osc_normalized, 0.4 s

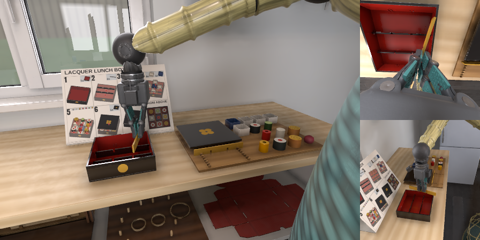R 605 301 108, 0 0 -100, -10 -99 1, 3. Base. Camera 29 233 356, 93 -10 -36, -11 -99 -3

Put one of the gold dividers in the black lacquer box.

[0.037, 0.371, -0.019, -0.001, 0.004, 0.452, 1.00, 0.000, 0.000, 0.000]
